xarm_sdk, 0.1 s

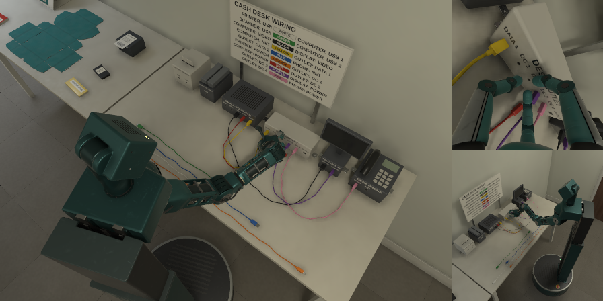R 639 -323 57, 74 -29 -61, -3 -92 40, 22, tips 0 -20 152, 16 9 152, -17 10 152. Base. Camera -212 -349 1292, 50 17 -85, 28 -96 -3
arm.set_servo_cartesian([638.5, -322.6, 57.1, 147.0, -43.3, 21.9])
arm.set_gripper_position(127)
arm.move_thumb(0.0, -19.5, 152.2)
arm.move_index(16.3, 9.4, 151.9)
arm.move_middle(-17.1, 9.9, 152.4)
base.move(0.0, 0.0, 0.0)

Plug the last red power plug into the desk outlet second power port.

arm.set_servo_cartesian([635.9, -321.8, 59.6, 147.1, -43.3, 21.9])
arm.set_gripper_position(154)
arm.move_thumb(0.0, -18.9, 151.6)
arm.move_index(22.2, 12.8, 153.9)
arm.move_middle(-17.8, 9.5, 152.6)
base.move(0.1, 0.0, 0.0)
